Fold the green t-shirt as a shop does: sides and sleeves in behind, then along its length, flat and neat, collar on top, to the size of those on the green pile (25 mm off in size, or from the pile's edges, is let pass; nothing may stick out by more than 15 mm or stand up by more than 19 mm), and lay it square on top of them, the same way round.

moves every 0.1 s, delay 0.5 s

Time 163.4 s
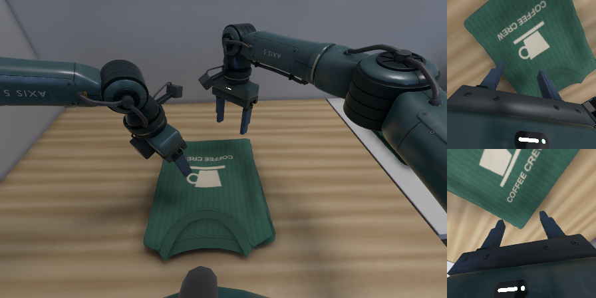C541 R504589374494600493424500565073e551533318 L474589339518596522576500435074e399517294 E495542

R491505496501487500505 L510505490501487499500e514496506
R490505496502487500500 L510504490502487499500
R491505496502487499500 L510504489502487499505
R490505495502487499500 L510505490502487499500
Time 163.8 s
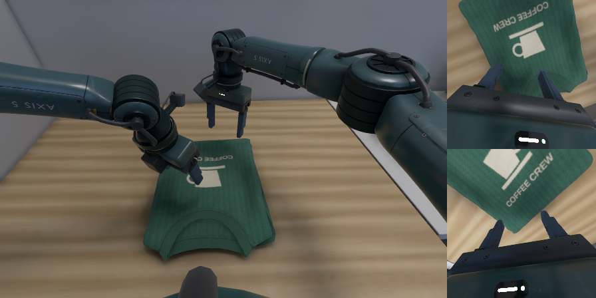C541 R500591373496600494414499550078e550534318 L477591335515595527586501450075e402516295 E495542

R490505495501488499505 L510505489501487500500
R490505496501488499500 L510505489501487500500
R491505496502487500500 L510505490502487499505
R491505496502487500500 L510505490502487499500
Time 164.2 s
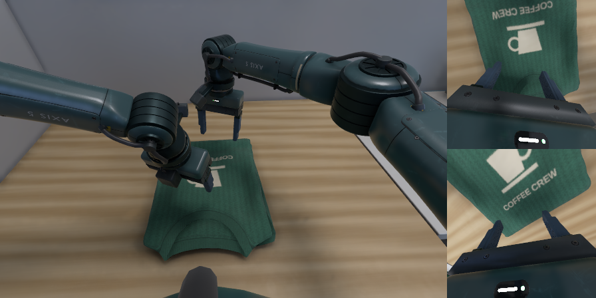C541 R496593371498600497405499530083e547535318 L483593330509594532595501470084e410513298 E495542

R492506496501488499500 L510505490501488499500
R494509497501493499500 L506509494501493500500
R498512499500498500503 L501512498
R500514500 L500514499e505505503
